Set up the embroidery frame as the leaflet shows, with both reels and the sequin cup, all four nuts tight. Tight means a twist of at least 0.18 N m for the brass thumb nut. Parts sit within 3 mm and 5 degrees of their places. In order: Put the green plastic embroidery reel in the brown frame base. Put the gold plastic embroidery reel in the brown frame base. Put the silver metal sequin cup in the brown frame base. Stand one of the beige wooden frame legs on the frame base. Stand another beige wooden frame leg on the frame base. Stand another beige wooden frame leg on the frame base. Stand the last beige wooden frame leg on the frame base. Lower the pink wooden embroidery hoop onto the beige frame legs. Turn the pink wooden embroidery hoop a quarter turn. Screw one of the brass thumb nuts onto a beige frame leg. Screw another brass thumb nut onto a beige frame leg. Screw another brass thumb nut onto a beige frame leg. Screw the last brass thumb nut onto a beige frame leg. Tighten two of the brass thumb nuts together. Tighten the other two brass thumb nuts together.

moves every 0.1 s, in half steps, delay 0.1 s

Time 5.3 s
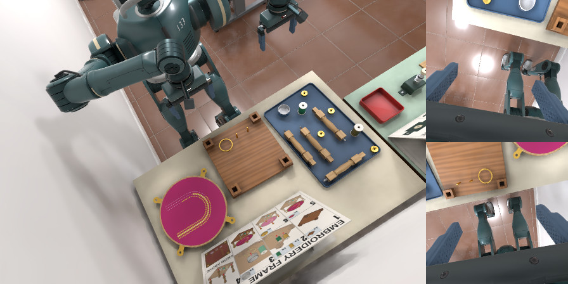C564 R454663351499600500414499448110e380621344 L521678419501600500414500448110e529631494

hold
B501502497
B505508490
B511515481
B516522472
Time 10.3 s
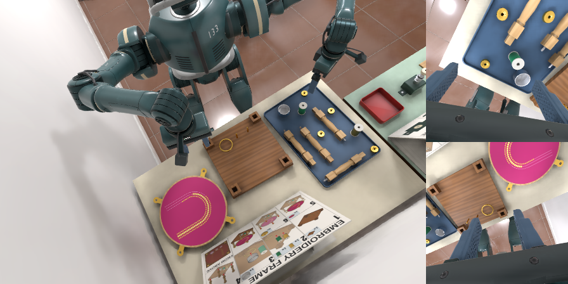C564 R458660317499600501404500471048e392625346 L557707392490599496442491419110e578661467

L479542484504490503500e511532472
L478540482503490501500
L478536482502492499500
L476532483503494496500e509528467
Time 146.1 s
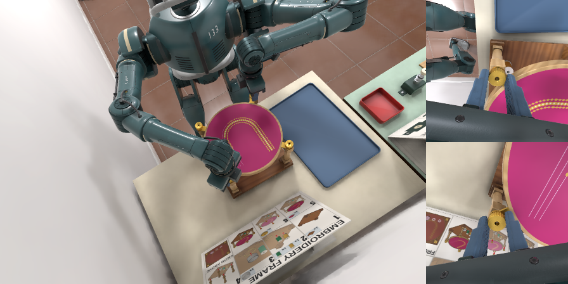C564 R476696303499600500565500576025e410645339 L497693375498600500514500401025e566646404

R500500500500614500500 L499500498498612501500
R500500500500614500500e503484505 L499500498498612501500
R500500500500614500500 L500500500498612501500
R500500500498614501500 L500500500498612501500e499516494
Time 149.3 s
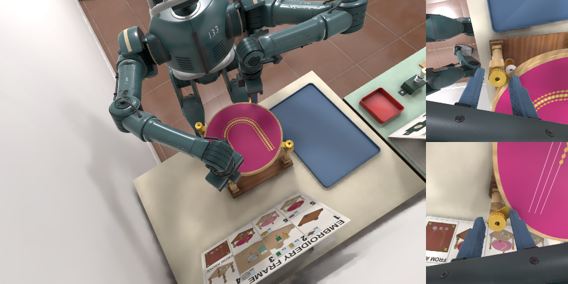C564 R476696303499600500543500590037e410646339 L497693375498600500538501408037e566643405

R500500500501386502500 L500500500500388500500
R500500500501386502500 L500500500502388499500e499476512
R500500500500386500500 L500500500502388499500
R500500500500386500500 L500500500500388500500
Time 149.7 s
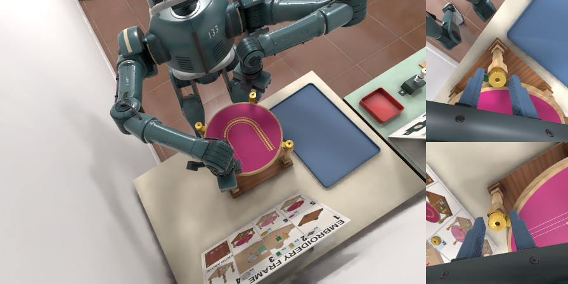C564 R476696303499600500460499592037e410648338 L497693374498600500594502466037e565639407

R500500500500388500500 L500500500500390500500e495476513
R500500500500386500500 L503500501502388499500
R498500501500386500500e501500497 L501498502502388499500
R500500500501388502500 L500500500502390499500
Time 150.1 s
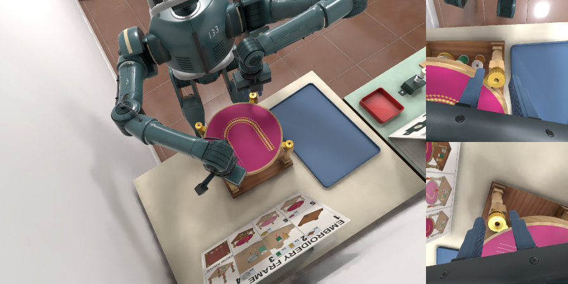C564 R476696303499600500405499530037e410649338 L497693375498600500588502547037e564634409

R500500500500386500500 L500500500502390499500
R500502500500386500500 L500500500500388500500e488472512
R499500498500386500500 L500500500499388498500
R500500500501394502482 L500500500502396499482
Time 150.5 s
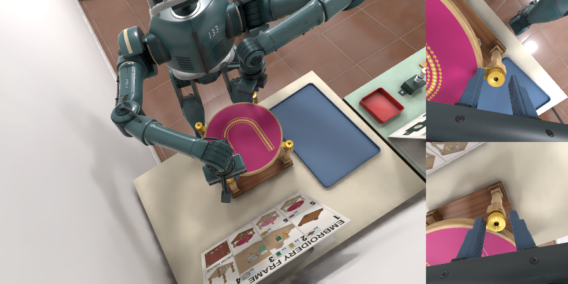C564 R476696303499600500415499448037e410650337 L497693375498600500524501597037e562628412

R500500500501434502500 L500500500502436499500
R500500500500476500500 L502500499500478500500
hold
R500500500500508500500 L500500500500508500500
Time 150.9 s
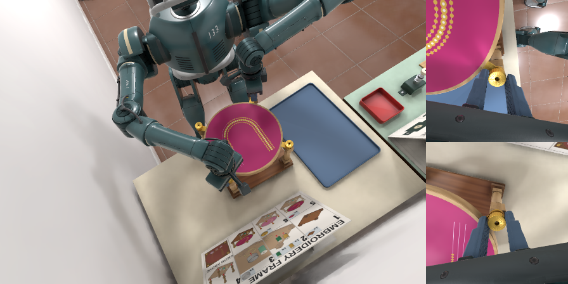C564 R476696303499600500442500418025e410651337 L497693375498600500485499599025e561627413

R500500500500548500500 L500500500500546500500
R500500500500590500500 L500500500498588501493
R500500500500610500500 L500500500498608501504e509522491
R500500500500614500500 L500500500498612501500
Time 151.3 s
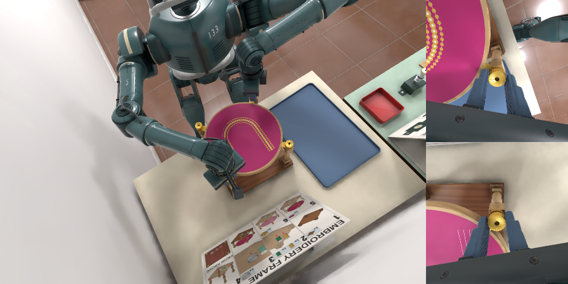C564 R476696303499600500412499452025e410650337 L497693375498600500529500596025e563630411

R500500500497614499500 L498500501498612501500
R500500500498614501500 L498500501498612501500
R500500500500614500500e500488504 L499500498498612501500e506522490
R499500498499614498500 L499500498499610503500
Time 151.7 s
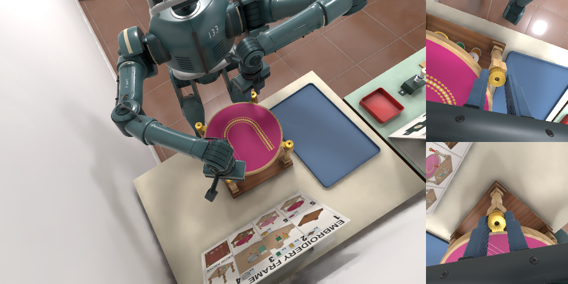C564 R476696303499600500406499534025e410649338 L497693375499600500590501543025e565636408

R500500500499614498500 L497500499499610503500
R500500500500614500500 L500500500498612501500e503520492
R500500500500614500500 L500500500498612501500
R500500500500614500500 L500500500500612500500
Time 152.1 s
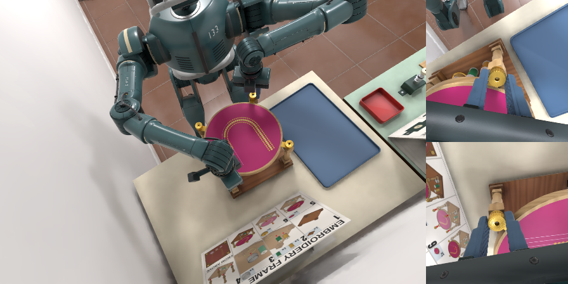C564 R476696303499600500464500593024e410647338 L497693375498600500592502462025e566641406

R500500500499614498500 L500500500500612500500
R500500500499614498500 L500500500500610500500e503518492
R500500500500614500500 L500500500498610501500
R500500500500614500500 L500500500498612501500
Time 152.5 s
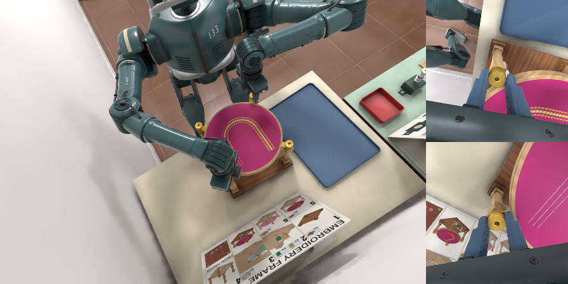C564 R476696303499600500547500588024e410646339 L497693375498600500534501406025e566645404

R500500500498612501500e501484506 L500500500498612501500e501518493
R500500500498612501500 L499500498498612501500
R500500500500614500500 L497500499498612501500
R500500500500614500500 L499500498498612501500
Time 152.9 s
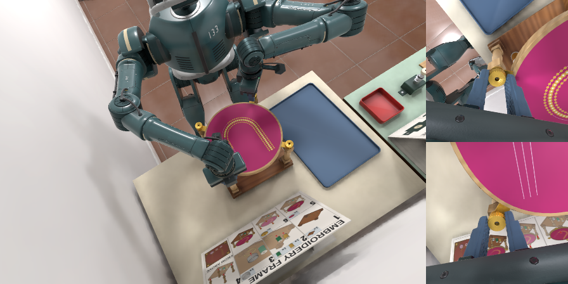C564 R476696303499600500597501523024e410643340 L497694375498600501453500412025e567650402

R500500500500614500500 L499500498498610501500e499516494
R500500500500614500500 L499500498498610501500
R500500500498614501500 L497500499498612501500
R500500500498614501500 L498500501498612501500e499516494
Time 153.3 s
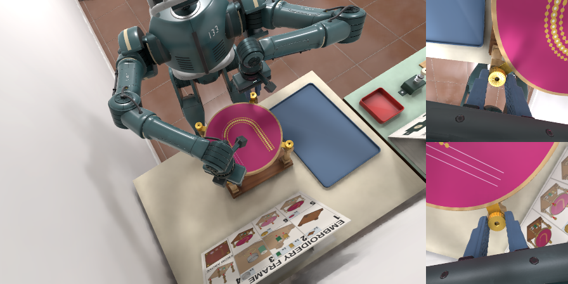C564 R476696303499600500581501442024e411641340 L497694375499600501403499476025e566654400

R500500500499614498500 L500500500498612501500
R500500500499614498500 L500500500498612501500
R500500500500612500500e506482508 L500500500498610501500
R502500499500606500500 L500500500498604501500
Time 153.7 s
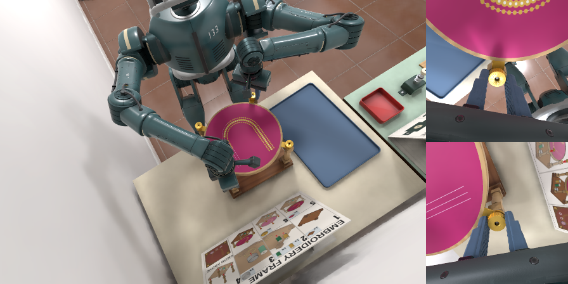C564 R476696303499600500510500400024e412638342 L497694375498600500417498556025e566659399

R500500500499568498500 L500500500498566501500
R500500500
hold
R502500499500500500500 L500500500499500498500
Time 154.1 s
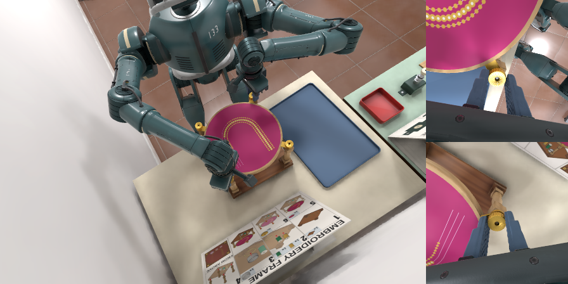C564 R476696303499600500470500405024e412637342 L497694375498600500445499583025e566661398

hold
hold
R500500500500456500513 L500500500500454500512e503488505
R500500500500410500500 L500500500500406500500
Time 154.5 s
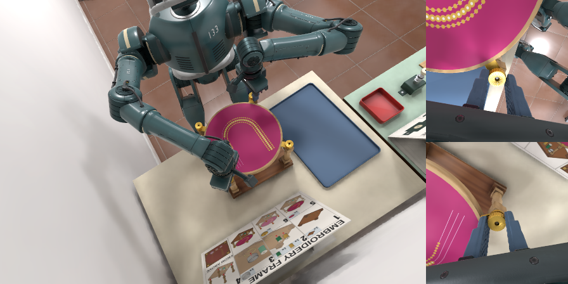C564 R476696303499600500473500404024e412638342 L497694375498600500442499581026e566659399

R500500500500394500500 L500500500502390499500
R500500500500394500500 L500500500503388501500e503476510
R500500500500394500500 L502500499501388502500
R498500501500394500500 L500500500500388500500
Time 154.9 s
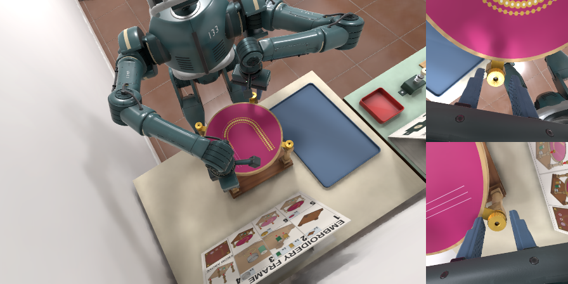C564 R476696303499600500549500413037e411640341 L497694375498600500401498512037e566655401

R498502501500394500500 L500500500502390499500
R499500498500394500500 L500500500503388501500e500478509
R502500499498394501500 L500500500501388502500
R500500500498394501500 L500500500500388500500
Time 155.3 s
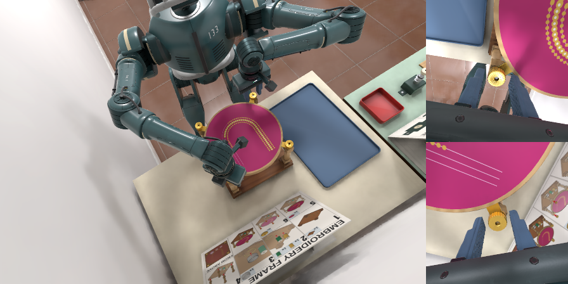C564 R476696303499600500597501474037e410643340 L497694375498600500425499434037e567651402

R500500500501394502500 L500500500502388499500
R499500498501394502500 L500500500502388499500e497476508
R500500500500394500500 L500500500500388500500
R501500502500392500500 L500500500500388500500
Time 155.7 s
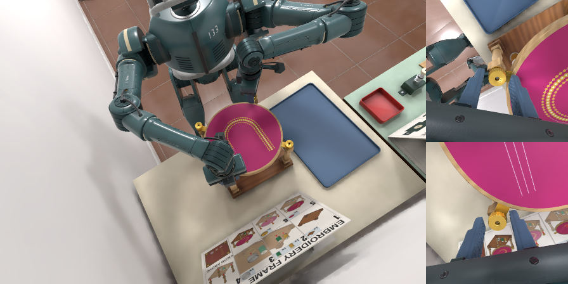C564 R476696303499600500586501551037e410645339 L497694375499600500498500400037e566646404

R500500500500392500500 L500500500500388500500e498478510
R500502500500394500500 L502500499500388500500
R500500500500394500500 L501500502503388501500
R500500500501394502500 L501500502503388501500e496476511
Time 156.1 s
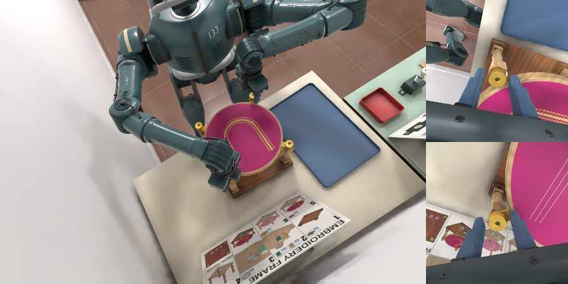C564 R476696303499600500523501597037e410647338 L497694375498600500573501432037e566642406

R500500500501394502500 L500500500500388500500
R500500500500394500500 L500500500499388498500
R500500500500394500500 L500500500502388499500
R499500498501400502482 L500500500502396499482e494476510
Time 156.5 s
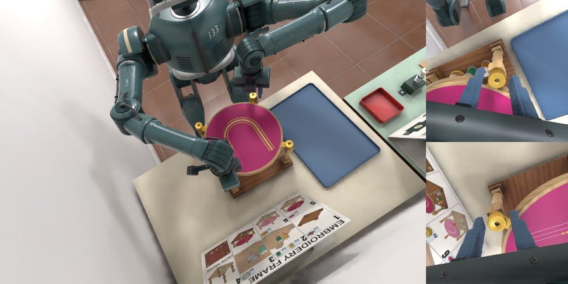C564 R476696303499600500447500585037e410649338 L497694375498600500600502509037e565637408

R500500500501438502500 L500500500500434500500
R501500502500478500500
hold
R500500500500508500500 L500500500500508500500
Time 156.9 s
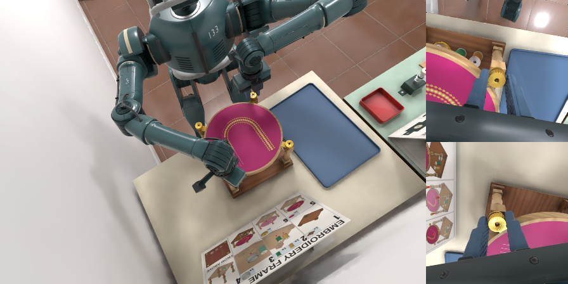C564 R476696303499600500419499558025e410649338 L497694375498600500588502547025e564635409

R500500500500546500494e499490503 L500500500500544500494
R500500500499588498500 L500500500500582500500
R500502500499608498500 L500500500500600500500
R500500500499612498500 L499500498498602501500
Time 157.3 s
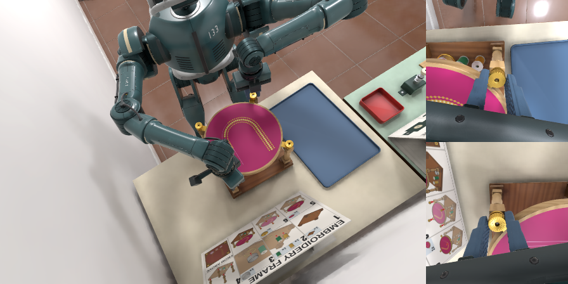C564 R476696303499600500452500588025e410647338 L497694375499600500600501507025e565638407

R502500499500612500500 L499500498499602503500e505518496
R502500499500612500500 L500500500498604501500
R500500500499612498500 L500500500500604500500
R500500500497612499500 L500498500500604500500
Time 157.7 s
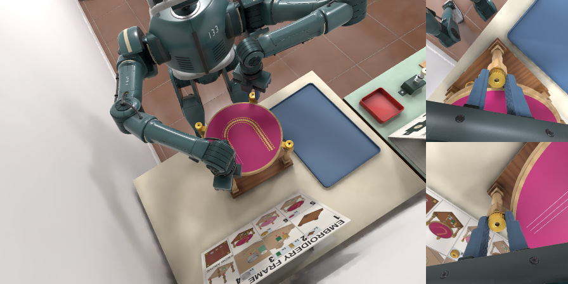C564 R476696303499600500533500594025e410646339 L497694375498600500577501436025e566643405

R499500498500612500500e502486504 L499498498498602501500e502518495
R499500498500606500500 L500500500498602501500
R500500500498580501500 L498500501500604500500
R499500498498554501500 L498500501500600500500
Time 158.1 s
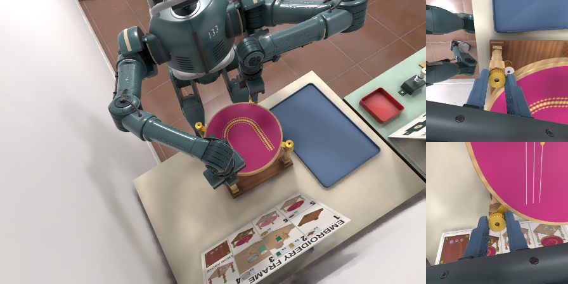C564 R476696303499600500590501543025e410644339 L498694375498600500510500401025e566647403

R501500497500542500500 L498500501500576500500e503510496
R501500497500538500500 L498500501500550500500
R501500497500528500500 L498500501500530500500
R501500497498518501500 L498500501501520502500
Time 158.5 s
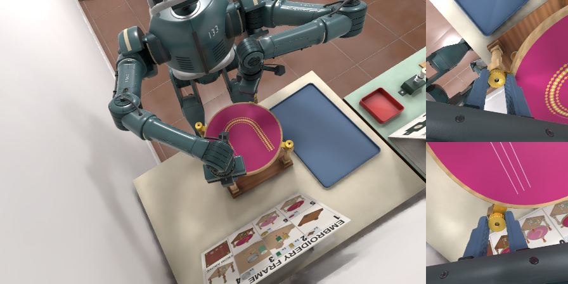C564 R476697303499600501599501514025e410644339 L498694374499600500462500408025e566649403

R501500497498514501500 L498500501501516502500
R499500498497512499500 L496500502501514502500
R499500498499512498500 L496500502500512500500
R501500497500512500500 L496500502500512500500
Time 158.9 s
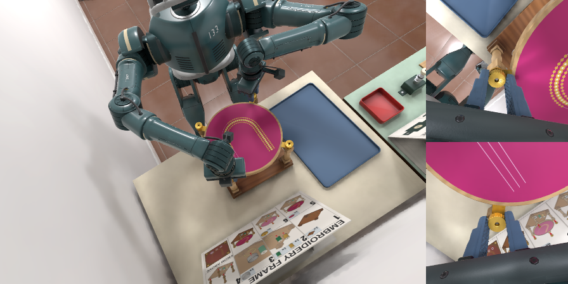C564 R476697303499600500600501504025e410643340 L498694374498600500452500412025e566650402

R500500500500498500500 L500500500500500500500
hold
hold
R500500500500500500500 L500500500500498500500
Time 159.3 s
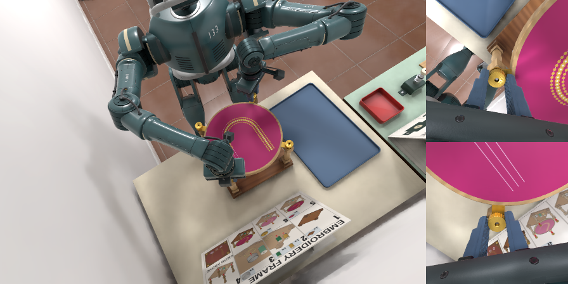C564 R476697303499600500600501504024e410643339 L498694374499600500451499413025e567650402

hold
R500500500500502500500
R500500500500512500500
R500500500500528500500
R500500500500536500500
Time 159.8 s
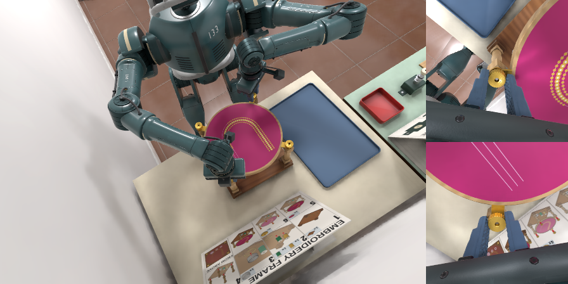C564 R476697303499600500600501494024e410643340 L498694374499600500451499413025e567650402

R500500500500538500500
R500500500500496500500
hold
hold
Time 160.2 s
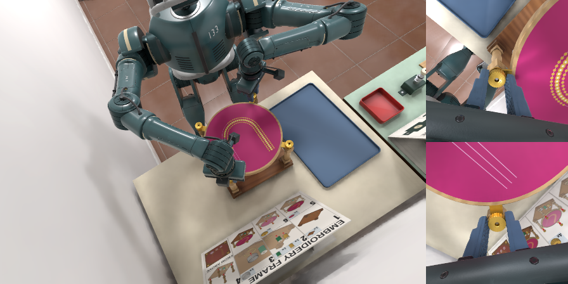C564 R476697303499600500599501489025e410643340 L498694374499600500451499413025e567650402

hold
hold
R500500500500526500500 L500500500500528500500
R500500500500554500500 L500500500500556500500
R500500500500564500500 L500500500500564500500
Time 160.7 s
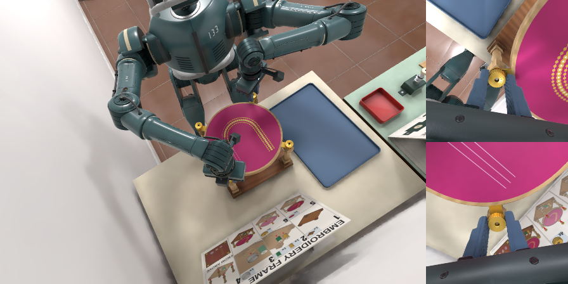C564 R476697303499600500596501471026e410643340 L498694374498600500435499424025e567651402

R500500500500560500500 L500500500500560500504
R500500500500554500504 L500500500500554500500
R500500500500546500500 L500500500500546500500e499502498
R500500500500526500504 L500500500500526500504
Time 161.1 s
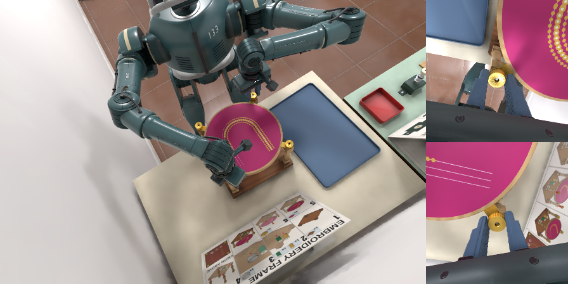C564 R476697303499600500577501436025e410642340 L498694374498600501411499455024e566653401

R500500500500510500500
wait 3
L500500500500502500500
hold
hold
R498500501500502500513 L500500500500502500513
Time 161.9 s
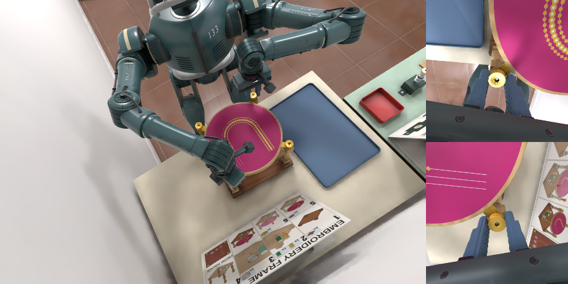C564 R476697303499600500574500433024e410642340 L498694374498600501409499459024e567653401

hold
hold
hold
R499482503500494500500 L501482497500494500500
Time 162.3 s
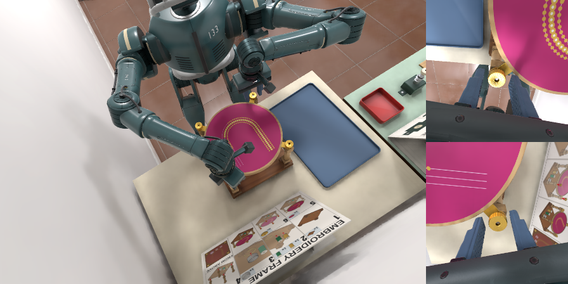C564 R476697303499600500574501432037e410641340 L498694374498600501409499459037e567653401

R496452506500482500500 L503452492499482498500
R492442515500456500500 L508442485499456498500
R485458525500420500500 L514458473500420500500
R483476530500398500500 L519478465500396500500e502474513
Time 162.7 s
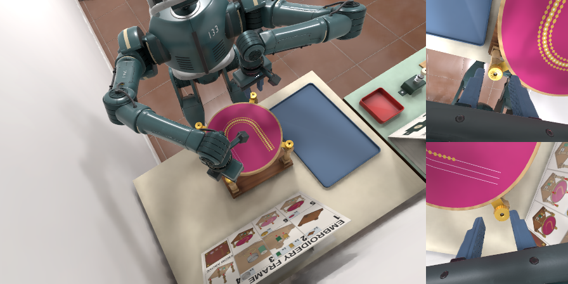C564 R474687306499600500592500461037e407637341 L499684371499600500428499431037e565648402

R482486531501392502500 L520488464500390500500e502476514
R482490533501390502500 L519492466500390500500e498480510
R482494533502390499500 L520496464500390500500e498484505
R481498534502390499500 L520496464500388500500e497486504
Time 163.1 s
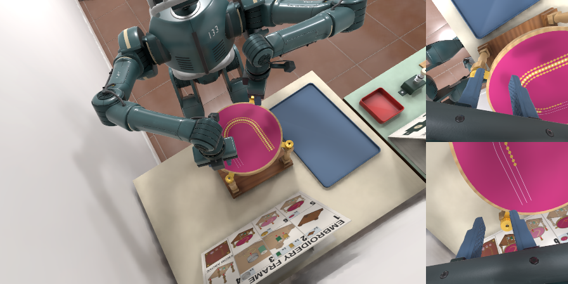C564 R470684313500600500591500541037e400637340 L504682363498600500502500400037e565643404

R480498532500392500500 L519498465500390500500e495484504
R482498533500390500500 L519500465499390498500e495484503
R482498533500390500500 L520500464499390498500e494484501
R482500533501390502500 L520500464500390500500e493486499
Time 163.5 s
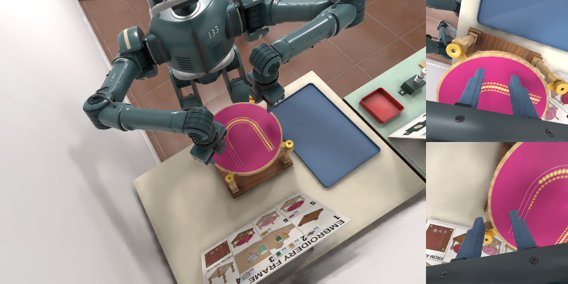C564 R466684321500600500532500595037e394639339 L508682355499600500575501434037e564640404

R481500534501390502500 L520500464498390501500e493486499
R482500533500390500500 L520500464499388498500e491486495
R482500531500392500500 L519500465499388498500e488484494
R480500532501392502500 L519500465500390500500e489486496
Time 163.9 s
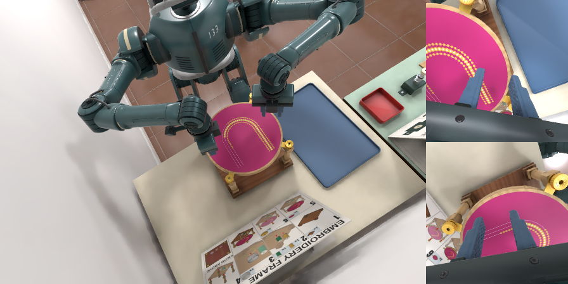C564 R462684328500600500452500588037e389642338 L513682348499600500599501512037e562637403

R481500534501390502500 L520500464500390500500e488486494
R482498533502390499500 L520500464500390500500e485486492
R482498533502390499500e484510499 L519500465499390498500
R482500533501390502500e480492505 L519500465499390498500
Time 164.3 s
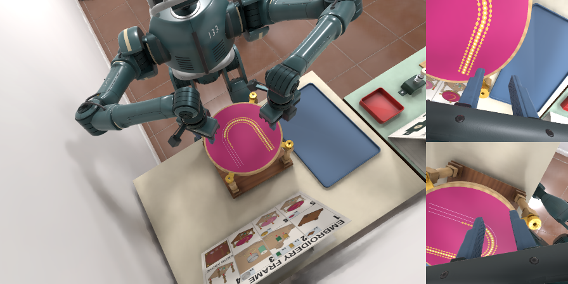C564 R458683335500600500403500524037e384645338 L517682340499600500558500581037e559634401

R481500534501390502500e482492504 L520500464500390500500
R481500534500392500500e485508501 L520504464500390500500
R482502533500392500500e482498504 L520508464499390498500
R482504533500390500500e482496504 L519514466499406498500
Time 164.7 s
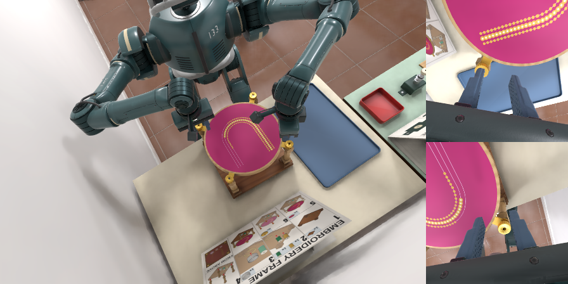C564 R454684342500600500417500445037e380644339 L521683332499600500479499598037e555631399

R481504534500390500500e485508501 L516526473498434501500
R482514531501406502500e488518497 L509528482498462501500
R484526527501434502500 L505516491
R489526519500462500500 L501504497500498500500
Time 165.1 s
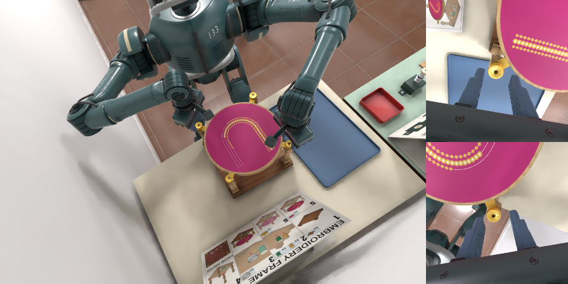C564 R450687349499600500470500405037e377647338 L524687328499600499448500585037e554632397

L500500500
hold
R501500502
hold
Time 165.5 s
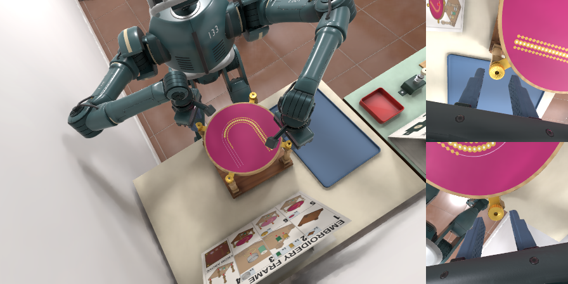C564 R449688350500600500476500403037e376648338 L524687328499600500448500586037e553632396

R500512500 L500510500
R500530500 L501530502
R500536500 L503536501
R502526499 L503526501
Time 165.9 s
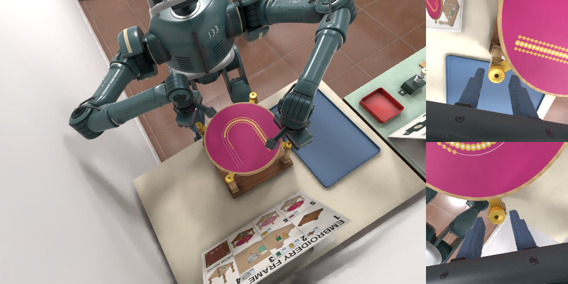C564 R449693350500600500476500403037e376651338 L524692328499600500448500586037e554634396

R500512500500500500481 L500512500498500501482
hold
hold
R500500500 L500500500
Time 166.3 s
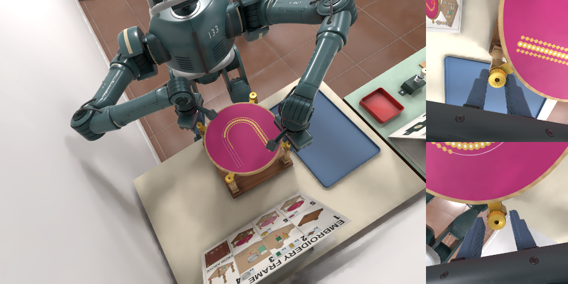C564 R449695350500600500476500403037e376652337 L524694328499600499448500586025e555635396

hold
L500500500500500500494
hold
hold
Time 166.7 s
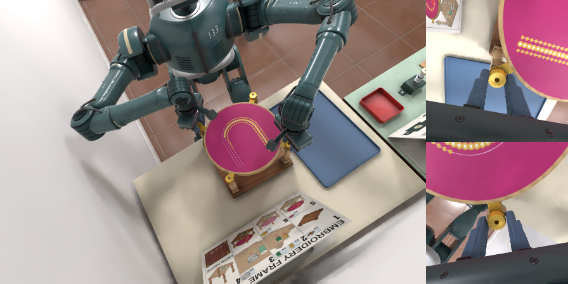C564 R449695350500600500476500403025e376652337 L524694328499600499448500586024e555635396

hold
hold
R500500500500526500500 L500500500500526500500
R500500500500572500500 L500500500500572500500
R500500500500604500500e496478506 L500500500499602498500
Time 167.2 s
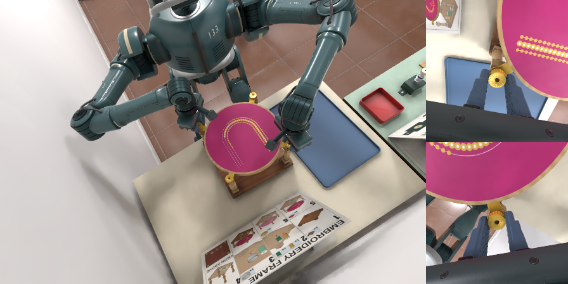C564 R449695350499600500462500407025e376651338 L524694328499600499461500592024e556636396

R500500500500614500500 L498500501499612498500
R500500500500618500500 L498500501500614500500
R500500500500618500500 L498500501500616500500
R500500500500616500500e495478507 L500500500499616498500
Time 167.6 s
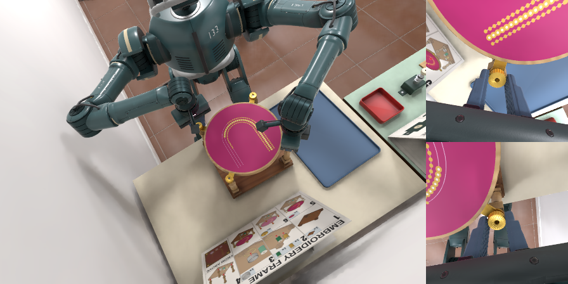C564 R449695350499600500405499468025e376647339 L524694328499600499543501590024e557640395

R500500500500616500500 L500500500499614498500
R499500498500616500500e495474509 L500500500500614500500e502508499
R499500498500616500500 L500500500500614500500
R500500500500616500500 L500500500499614498500
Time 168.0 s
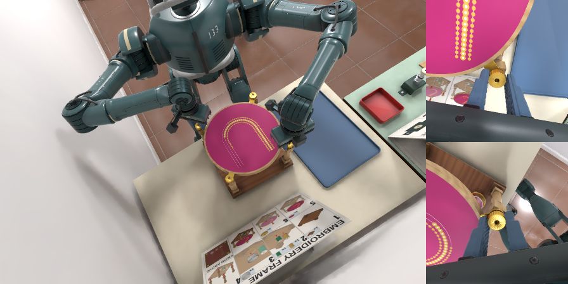C564 R450695350499600501414499552025e375641341 L524694328499600499596501527024e558642395

R500500500500618500500e498474510 L500500500499614498500
R498500501498618501500 L500500500500616500500
R498500501498616501500 L500500500500614500500
R498500501500616500500e500474513 L500500500500614500500
